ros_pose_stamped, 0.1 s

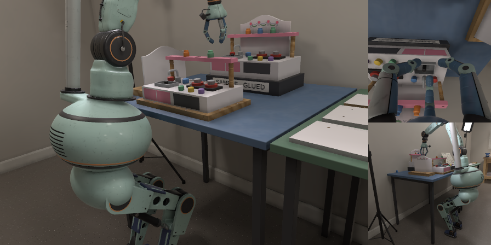R 482 -24 989, 14 1 -99, 44 89 7, 41, tips 0 -28 146, 24 14 146, -25 14 146. Base. Camera -538 -884 1060, 63 70 -32, 72 -69 -7
pose: {position: {x: 0.4819, y: -0.0243, z: 0.9887}, orientation: {x: 0.229, y: 0.971, z: 0.022, w: 0.066}}
gripper: {position: 0.0406}
thumb: {thumb_x: 0.0000, thumb_y: -0.0281, thumb_z: 0.1461}
index: {index_x: 0.0240, index_y: 0.0143, index_z: 0.1464}
middle: {middle_x: -0.0249, middle_y: 0.0144, middle_z: 0.1460}
base: {forward: 0.0000, left: 0.0000, turn_left: 0.000}

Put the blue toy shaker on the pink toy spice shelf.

pose: {position: {x: 0.5236, y: 0.0237, z: 0.9889}, orientation: {x: 0.054, y: 0.994, z: 0.018, w: 0.098}}
gripper: {position: 0.0407}
thumb: {thumb_x: 0.0000, thumb_y: -0.0289, thumb_z: 0.1461}
index: {index_x: 0.0239, index_y: 0.0144, index_z: 0.1463}
middle: {middle_x: -0.0247, middle_y: 0.0143, middle_z: 0.1460}
base: {forward: -0.0001, left: 0.0000, turn_left: 0.000}
